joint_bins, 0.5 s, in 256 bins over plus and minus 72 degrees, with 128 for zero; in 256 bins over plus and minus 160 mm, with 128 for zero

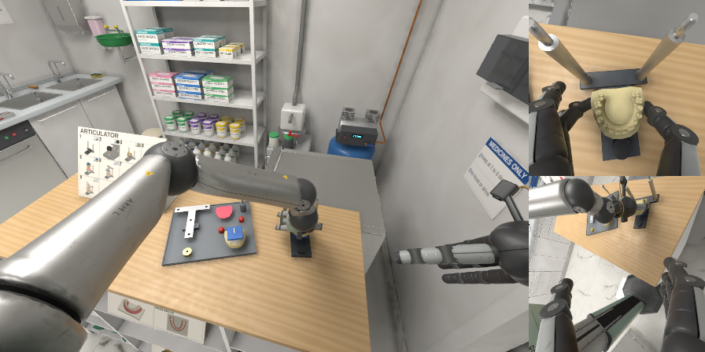R joints 54 75 -18 139 -77 29 -129, 393 -187 364, 20 64 -74, 42 -74 -52, 126, tips 0 -75 145, 23 74 147, 0 74 147, -23 74 147. L joints 88 10 -113 82 -56 -32 -109, 668 22 64, 56 2 -83, 3 -100 0, 65, tips 0 44 145, 23 -79 145, 0 -39 146, -23 -79 145. Torso joints 856. Base. Camera 139 18 695, 76 19 -62, 24 -97 0

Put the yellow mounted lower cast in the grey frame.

128 128 128 128 128 128 128 255 128 128 128 128 128 128 128 128 128 128 128 128 126 127 127 126 130 127 127 102 128 128 128 128 128 128 128 128 128 128 128 128 128 128 128 128
